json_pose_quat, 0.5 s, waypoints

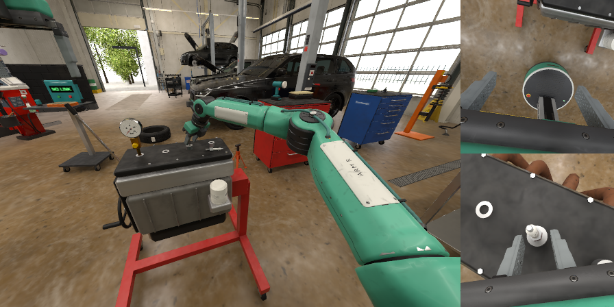R 841 -64 46, 46 33 -82, 59 -81 0, 37. L 614 235 337, 0 0 -100, 0 -100 0, 110. Camera 142 -29 336, 84 -28 -47, -32 -95 0
{"right": {"position": [0.841, -0.064, 0.046], "rotation": [0.091, -0.908, -0.295, -0.284], "gripper": 0.037}, "left": {"position": [0.614, 0.235, 0.337], "rotation": [0.000, -1.000, -0.001, 0.001], "gripper": 0.110}}

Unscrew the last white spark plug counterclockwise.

{"right": {"position": [0.841, -0.053, 0.043], "rotation": [-0.058, -0.937, 0.182, -0.292]}, "left": {"position": [0.614, 0.236, 0.336], "rotation": [0.001, -1.000, 0.000, 0.001]}}
